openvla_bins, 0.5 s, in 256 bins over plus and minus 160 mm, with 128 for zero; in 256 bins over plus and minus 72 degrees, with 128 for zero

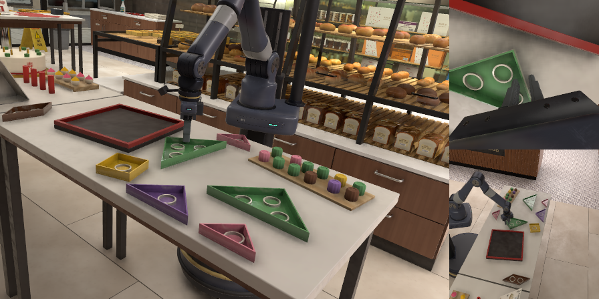R -121 -41 1225, -11 92 37, -8 -37 92, 22. Base. Camera 1269, 11 -93 -36

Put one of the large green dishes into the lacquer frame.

128 131 129 128 128 128 1 128 128 128
